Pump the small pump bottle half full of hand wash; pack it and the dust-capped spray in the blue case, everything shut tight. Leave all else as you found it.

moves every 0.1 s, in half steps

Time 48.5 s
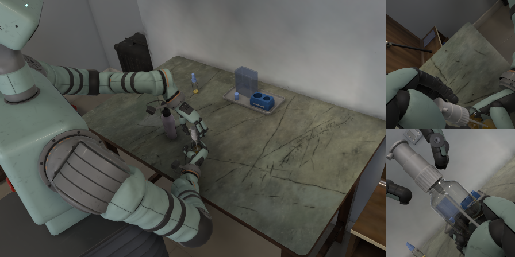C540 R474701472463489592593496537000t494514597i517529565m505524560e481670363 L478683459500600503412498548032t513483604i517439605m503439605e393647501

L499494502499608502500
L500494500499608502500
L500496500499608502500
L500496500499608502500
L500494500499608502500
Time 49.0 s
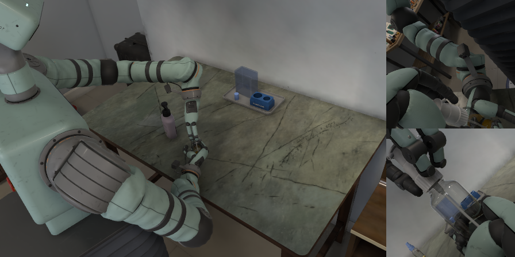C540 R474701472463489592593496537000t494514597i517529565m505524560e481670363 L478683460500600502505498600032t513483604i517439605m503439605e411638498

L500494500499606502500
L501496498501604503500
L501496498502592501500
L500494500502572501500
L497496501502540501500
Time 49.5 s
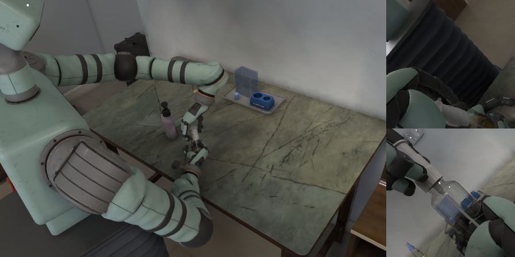C540 R474701472463489592593497537000t494514597i517529565m505524560e481671363 L478683460500600501581499559032t513483604i517439605m503439605e429630487

L498496499500514500500
L498496499
hold
hold
hold
L498498496502498501500t500495500i500504500m501504500
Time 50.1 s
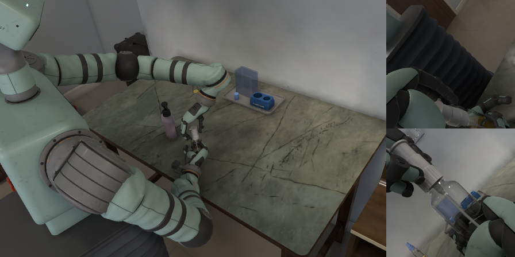C540 R474701472463489592593496537000t494514597i517529565m505524560e481670363 L478683460500600501584500554032t513483604i517439605m503439605e430629486

L498498496502496501500
L499498497502494501500t500495500i500504500m500504500
L499498497502494501500t500496500i500504500m500504500
L499498497502494501500t500497500i500504500m500504500
L498498499501492498500t500497500i500504500m500504500
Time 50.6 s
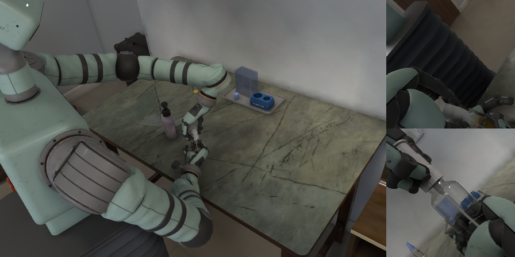C540 R474701472463489592593496537000t494514597i517529565m505524560e481670363 L479683459499600502582500557021t513477604i517444605m503444605e431629486

L498496499501476498500t500497500i500504500m500504500
L497496498501454498500t500501500i501500500m500499500
L496498499501428498500t500494498i500503499m500502499e455530530
L497498498499408497500t502487496i500507498m500504498
L497496498499398497500t502483495i499510497m500506498
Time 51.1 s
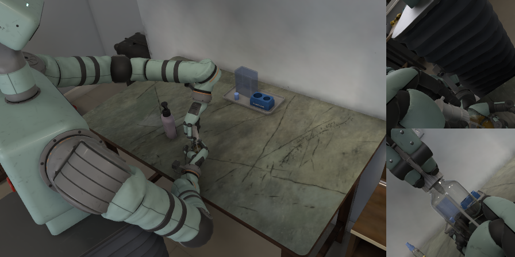C540 R474701472463489592593497537000t494514597i517529565m505524560e481670363 L479683459499600503549498587017t512476604i518447605m503446605e421635493

L497496498499396497500
L499496497499396497500t502484495i499509497m500507498
L499496497499396497500i499509497
L499496497501398496500t502485495e431524518
L501496496501398496500
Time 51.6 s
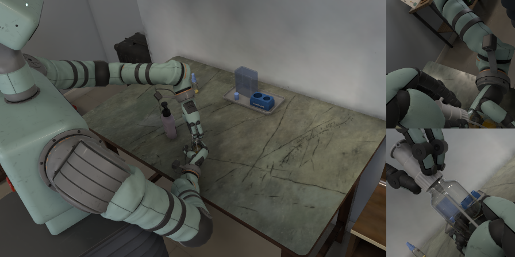C540 R474701472462489592593497537000t494514597i517529565m505524560e481670363 L478683459499600503446497584014t513474604i518448605m503446605e400642501

L501498496499396497500e457526499
L501498496499396497500
L501496498502396497500e489542473
L503496499502396497500
L503496499502394497500
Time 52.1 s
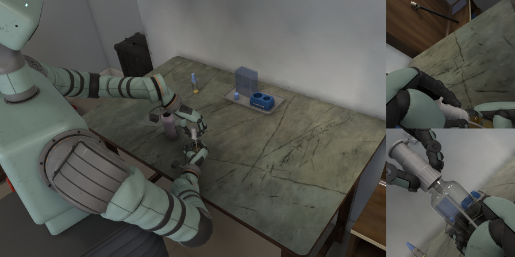C540 R474701472462490592593496537000t494514597i517529565m505524560e481670363 L479683459499600501400499501014t513474604i517448605m503446605e394652497

L503496499501394498500
L503496499503394499500e541568395
L500496500506398499500
L498496499506410499500
L498498499504428501500
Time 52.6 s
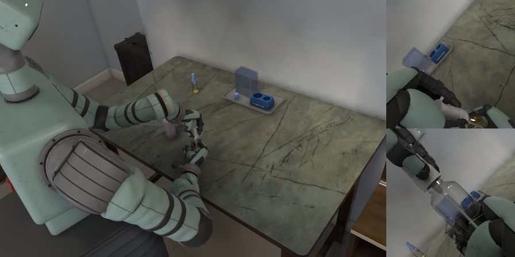C540 R474701472463490592593496537000t494514597i517529565m505524560e481670363 L479683459500600501441501419014t513474604i517448605m503446605e403669468

L497498498503460502500
hold
L498498499502498501500t501487496i500508497m501506497
Lt501485495i500509497m501507497
Lt501489497i500507498m501505498
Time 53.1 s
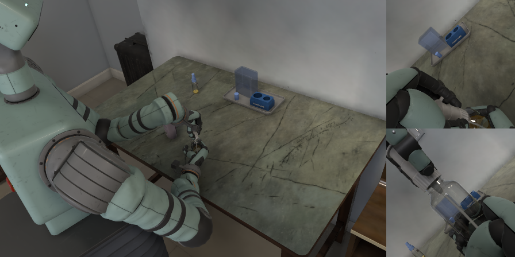C540 R474701472463490592593496537000t494514597i517529565m505524560e481670363 L479683459499600502457501410014t513474604i518448605m503447605e405671458

L498496499500504500500t500496499i499502499m500502499
L497496501500510500500t500501500i499499500m499499500
L497496501500520500500t500501500i499498500m499498500e494490544
L497496501500536500500t500501500i500498500m500498500
L497496501499566502500t500502500i500498500m500497500
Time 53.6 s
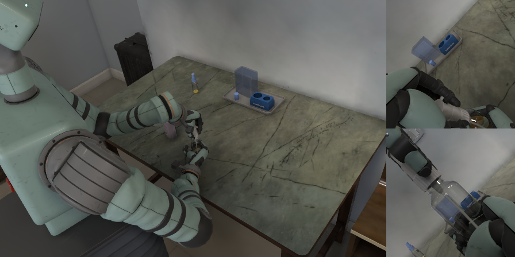C540 R474701472463490592593496537000t494514597i517529565m505524560e481670363 L479683459499600502447501415018t514476604i517446605m502445605e403669467

L497496501499594502500t499506500i500494500m500494500
L494496501496606502500t499508500i500494500m500494500
L494496501496608502500m501496500
L496496499497608501500t500502500
L497496498499608502500i500499500
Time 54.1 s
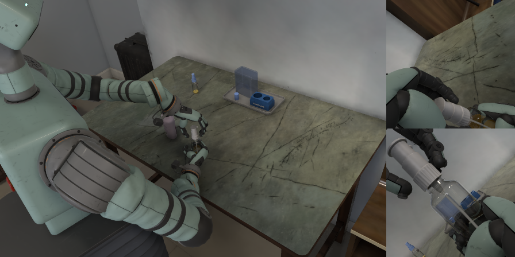C540 R474701472463489592593496537000t494514597i517529565m505524560e481670363 L478683459499600502400499499032t513484604i518439605m503438605e394651497

L498494499499608502500t500499500
L500494500496608502500e516454526
L500496500496606502500
L500496500497606501500
L500494500499608502500
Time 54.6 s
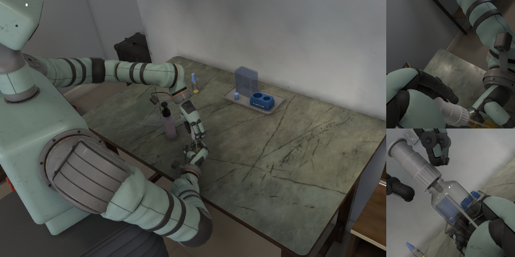C540 R474701472463489592593496537000t494514597i517529565m505524560e481670363 L478683459499600502447498585032t513483604i518439605m504438605e400639504

L498494499498608503500e577482473
L500496500498606503500
L501496498499606502500
L499496497502606501500
L498496499502604501500
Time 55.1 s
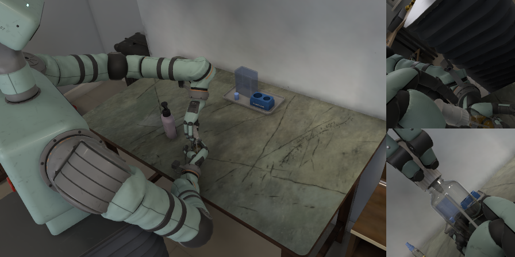C540 R474701472463489592593496537000t494514597i517529565m505524560e481671363 L478683460500600501544499590032t513483604i518439605m504438605e421632494

L500496500501592503500
L500496500503574502500
L498496499502542501500
hold
hold
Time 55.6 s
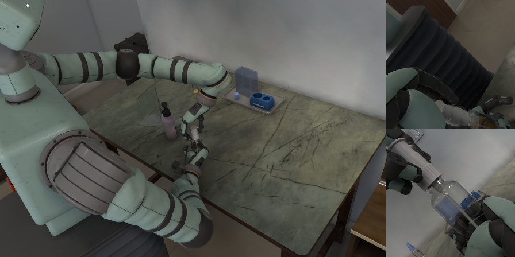C540 R474701472463489592593497537000t494514597i517529565m505524560e481671363 L479682460499600501584500554032t513483604i518439605m504438605e431628486

L498498499503500499500
L498498499
Lt500496500i500504500m500505500
L499498497500496500500
L499498497502494501500t500496500i500504500m500505500
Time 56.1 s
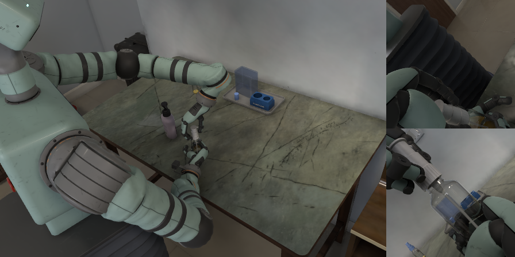C540 R474701472463489592593496537000t494514597i517529565m505524560e481671363 L479683460500600502584499555026t513480604i518441605m504442605e431628486

L498498496503494499500t500496500i500504500m500505500
L498498496503496499500i500504500m500505500
L498498499500496500500t500497500i500504500m500505500
L498498499500484500500t500496500i500504500m500505500
L498498499501466498500t500498500i500501500m500501500
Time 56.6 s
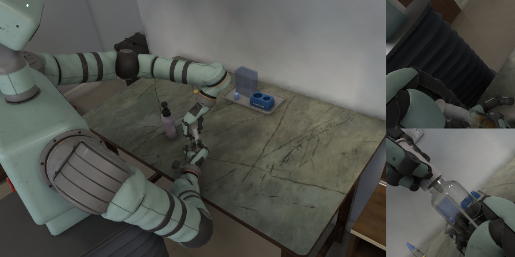C540 R474701472463489592593497537000t494514597i517529565m505524560e481671363 L479683459499600503579499561018t513477604i518446605m503447606e431628487

L497496501501442498500t500492498i500504498m500503498
L497496498499416497500t501485495i500508497m500505497
L497498498501400496500t502483495i499510497m500507497
L497496498501396496500t502483495i499510497m500508497
L498496499501396496500t502484495
